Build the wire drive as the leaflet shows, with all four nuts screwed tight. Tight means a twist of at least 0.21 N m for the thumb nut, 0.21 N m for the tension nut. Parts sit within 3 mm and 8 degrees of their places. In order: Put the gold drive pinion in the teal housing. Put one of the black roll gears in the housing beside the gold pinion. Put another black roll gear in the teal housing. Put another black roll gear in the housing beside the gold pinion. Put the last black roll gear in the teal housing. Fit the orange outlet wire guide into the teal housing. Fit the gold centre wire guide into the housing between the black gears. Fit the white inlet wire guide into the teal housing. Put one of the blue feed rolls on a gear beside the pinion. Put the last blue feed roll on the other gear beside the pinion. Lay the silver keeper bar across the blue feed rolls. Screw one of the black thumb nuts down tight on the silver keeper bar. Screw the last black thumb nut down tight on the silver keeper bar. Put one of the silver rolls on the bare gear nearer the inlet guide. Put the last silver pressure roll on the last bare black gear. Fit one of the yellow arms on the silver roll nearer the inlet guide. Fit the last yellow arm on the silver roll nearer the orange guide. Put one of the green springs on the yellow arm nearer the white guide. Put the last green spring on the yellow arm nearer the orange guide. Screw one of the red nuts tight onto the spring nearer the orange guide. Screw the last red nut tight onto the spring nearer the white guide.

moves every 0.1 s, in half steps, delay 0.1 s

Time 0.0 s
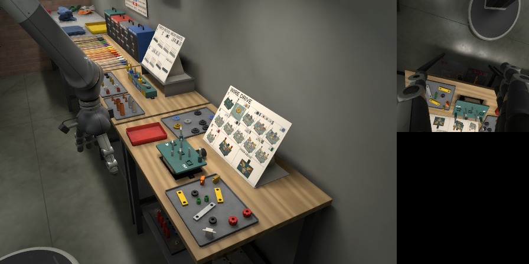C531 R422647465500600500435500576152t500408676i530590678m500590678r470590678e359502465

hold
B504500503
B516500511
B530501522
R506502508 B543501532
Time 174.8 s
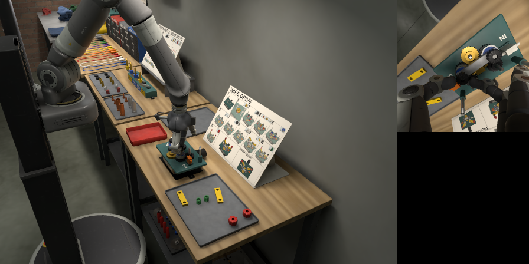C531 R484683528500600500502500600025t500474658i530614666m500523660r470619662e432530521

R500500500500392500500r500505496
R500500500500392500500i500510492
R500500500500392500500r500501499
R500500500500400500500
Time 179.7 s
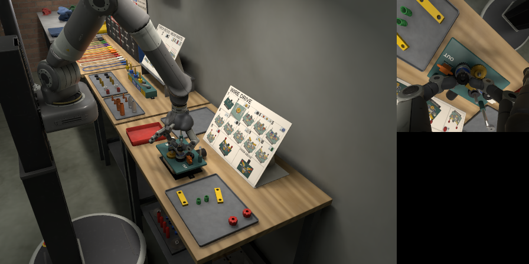C531 R484683528500600500412500548022t500476658i530624657m500521660r470624657e431532509

R500500500500526500500t500506497i500494505m500489495r500494505
R500500500500558500500t500507497i500492506r500492506
R500500500500592500500i500492506m500488494r500493506
R500500500500606500500t500508497i500492506m500486494r500492506
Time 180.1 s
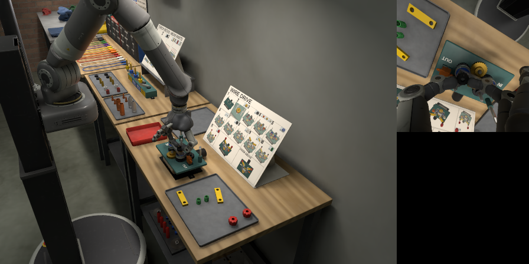C531 R483683528500600500433500575020t500477657i530617663m500520660r470617663e432531514

R500500500500608500500t500508496i500492505m500485493r500492506
R500500500500608500500t500509496i500492505r500495504e503492544
R500500500500608500500i500492505r500499500
R500500500500608500500t500508496i500492505m500486493
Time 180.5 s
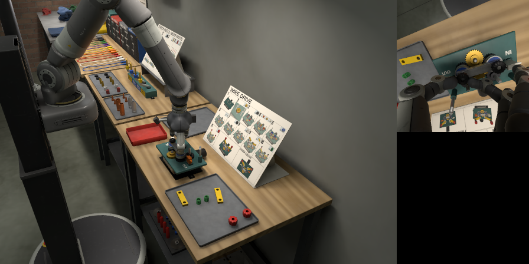C531 R483683528500600500511500599020t500477658i530608669m500520660r470608671e432529523

R500500500500608500500i500492504m500487493r500501499
R500500500500608500500t500507497i500491504m500488494
R500500500500600500500i500493503
R500500500500562500500r500504497
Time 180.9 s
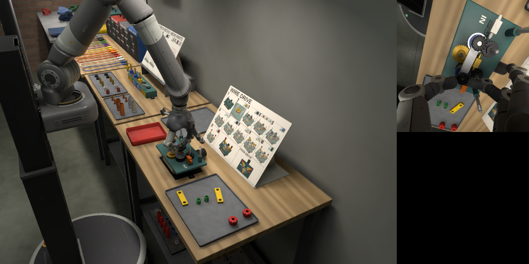C531 R484683528500600500581500559019t500477658i530598674m500520660r470604673e433529531

Rt500506497m500489494
Ri500499501
Rm500489495
Rt500505498m500492496r500505497
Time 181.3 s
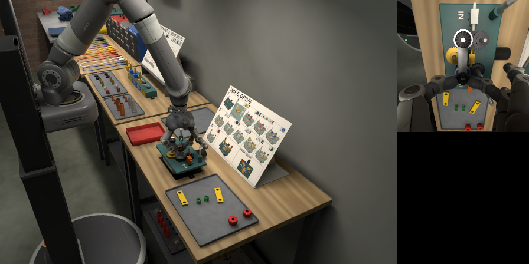C531 R484683528500600500590500544020t500477658i530595676m500520660r470602674e433529532

R500500500500496500500t500502499m500497499r500502499
R500500500500492500500t500499500i500500499m500501500r500501500
R500500500500488500500t500498500m500502500
R500500500500476500500t500497500m500503500
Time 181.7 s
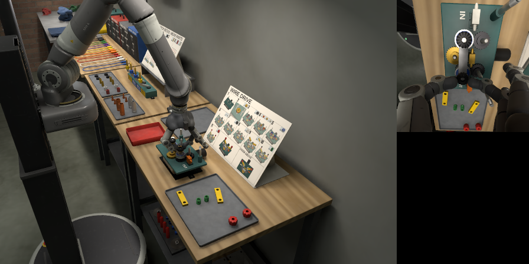C531 R484683528500600500588500547020t500477658i530594676m500520660r470603674e433529531

R500500500500442500500t500498500i500508497r500505497
R498500500500408500500i500514493r500513491
R498500500500394500500i500521488
R500500500500392500500r500514489
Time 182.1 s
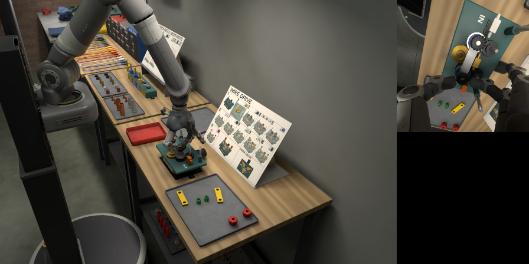C531 R483683528500600500553500585025t500475658i530604671m500523661r470610669e432529525

R500500500500392500500i500513491
R500500500500394500500i500510492
R500500500500394500500r500508493
R500500500500392500500r500505496
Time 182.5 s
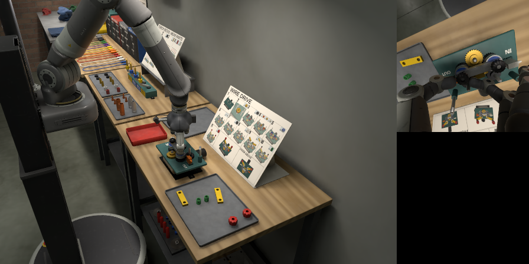C531 R483683529500600500473500596025t500475658i530621660m500523661r470620662e432530517

R500500500500392500500i500502498r500505496
R500500500502402500500
R502500500502440500500
R500500500500480500500
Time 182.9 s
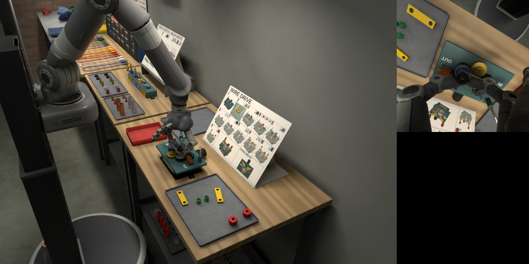C531 R483683528500600500414500551025t500475658i530624657m500523661r470623658e431532509

Rr500502498
R500500500
Rt500504500m500495499r500502498
R500500500500504500500t500502499i500500501m500496498r500501499
